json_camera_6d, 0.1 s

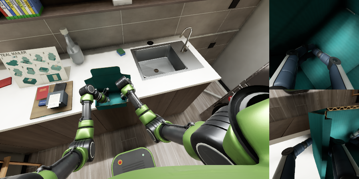R -73 68 928, -29 48 83, -95 -1 -32, 4, tips 0 -11 143, 12 10 145, -12 10 145. L -228 67 933, 9 5 99, 76 64 -11, 0, tips 0 2 145, 12 -6 146, -12 -7 144. Base. Camera 1743, 0 -55 -83
{"right": {"position": [-0.073, 0.068, 0.928], "rotation": [0.147, 0.878, -0.455, -0.947, -0.009, -0.322], "gripper": 0.004, "thumb": [0.000, -0.011, 0.143], "index": [0.012, 0.010, 0.145], "middle": [-0.012, 0.010, 0.145]}, "left": {"position": [-0.228, 0.067, 0.933], "rotation": [0.640, -0.768, -0.018, 0.763, 0.638, -0.107], "gripper": 0.000, "thumb": [0.000, 0.002, 0.145], "index": [0.012, -0.006, 0.146], "middle": [-0.012, -0.007, 0.144]}, "base": [0.000, 0.000, 0.000]}

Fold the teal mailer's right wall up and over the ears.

{"right": {"position": [-0.073, 0.070, 0.932], "rotation": [0.147, 0.876, -0.459, -0.947, -0.009, -0.321], "gripper": 0.000, "thumb": [0.000, -0.008, 0.142], "index": [0.012, 0.007, 0.144], "middle": [-0.012, 0.007, 0.144]}, "left": {"position": [-0.228, 0.075, 0.941], "rotation": [0.637, -0.771, -0.012, 0.764, 0.633, -0.121], "gripper": 0.000, "thumb": [0.000, 0.002, 0.144], "index": [0.012, -0.005, 0.145], "middle": [-0.012, -0.005, 0.146]}, "base": [0.000, 0.000, 0.000]}
